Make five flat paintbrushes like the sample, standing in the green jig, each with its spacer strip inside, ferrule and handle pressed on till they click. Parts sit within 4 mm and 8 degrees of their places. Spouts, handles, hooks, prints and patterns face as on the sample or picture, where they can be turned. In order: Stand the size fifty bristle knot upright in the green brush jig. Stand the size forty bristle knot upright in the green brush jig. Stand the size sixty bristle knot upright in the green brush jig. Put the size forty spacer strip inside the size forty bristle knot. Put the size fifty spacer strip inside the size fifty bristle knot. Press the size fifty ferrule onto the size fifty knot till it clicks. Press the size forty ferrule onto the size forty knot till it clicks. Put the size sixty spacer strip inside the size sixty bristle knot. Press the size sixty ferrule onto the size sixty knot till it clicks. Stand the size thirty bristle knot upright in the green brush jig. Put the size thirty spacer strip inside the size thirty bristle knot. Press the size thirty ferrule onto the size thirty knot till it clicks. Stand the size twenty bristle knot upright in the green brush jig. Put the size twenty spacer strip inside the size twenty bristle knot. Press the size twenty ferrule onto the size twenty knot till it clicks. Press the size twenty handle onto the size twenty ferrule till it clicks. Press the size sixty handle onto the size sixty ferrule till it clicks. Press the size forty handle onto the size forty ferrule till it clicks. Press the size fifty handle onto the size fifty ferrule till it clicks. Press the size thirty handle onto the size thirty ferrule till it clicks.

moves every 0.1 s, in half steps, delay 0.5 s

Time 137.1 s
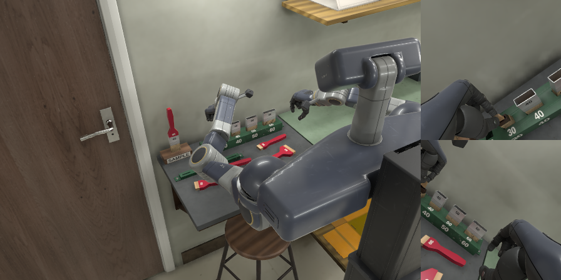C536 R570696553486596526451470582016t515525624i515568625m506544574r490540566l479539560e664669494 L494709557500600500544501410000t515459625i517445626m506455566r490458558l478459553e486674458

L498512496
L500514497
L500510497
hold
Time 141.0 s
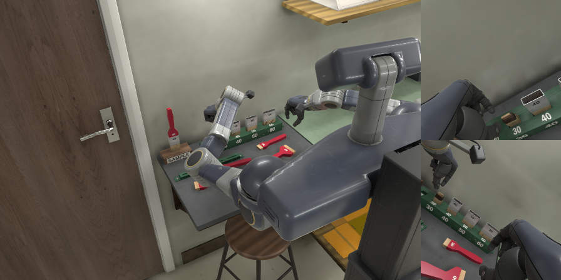C536 R561695538484597518453476585016t515525624i515568625m506544574r490540566l479539560e659669498 L492705553496600507551509415007t515469624i515437625m507456572r490459564l478461558e480675454

R456540425483502504500e437530512 L454490413509510505500
R459548431485502503500e445536506 L454496413507508504500
R464556437486502504500e454540498 L454500416506508505500
R474558454489502504500e471538491 L457502421506508505500
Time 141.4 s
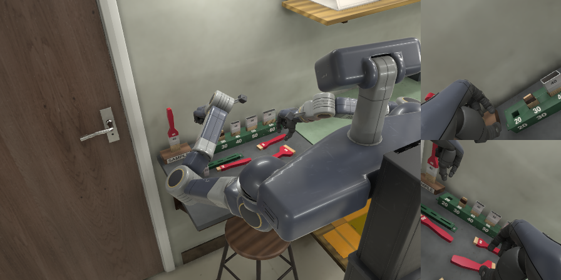C536 R550698520481598508456485588016t515525624i515568625m506544574r490540566l479539560e648670505 L482697537493599514546516413007t515469624i515437625m507456574r490459566l479461559e467680439

R483554467490502502500e486534488 L462504428506508502500
R492540482 L472504447506506502500
R498522493 L483504467
R501508498 L495502485
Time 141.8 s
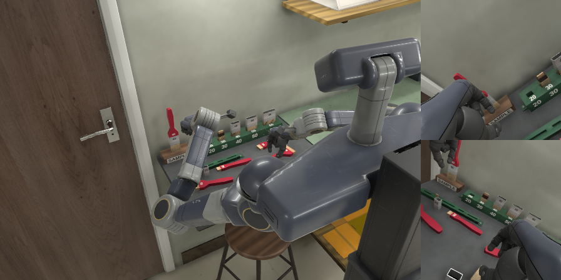C536 R540707503479598496458495590016t515525624i515568625m506544574r490540566l479539560e635677507 L471695518491597522539524411007t515469624i515437625m507456574r490459566l479461559e460689419

R503502500
hold
hold
R501502498
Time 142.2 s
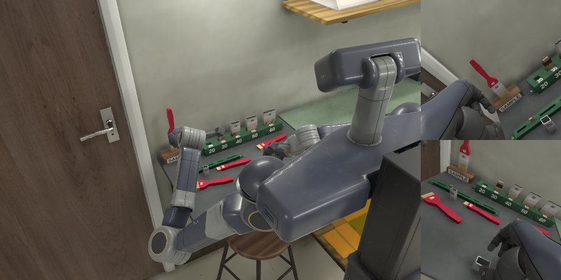C536 R535718495477597489459500591016t515525624i515568625m506544574r490540566l479539560e630684505 L463696503489595528533530411007t515469624i515437625m507456574r490459566l479461559e460696400

R501508498
R503516500
R503522500500498503500
R503524500
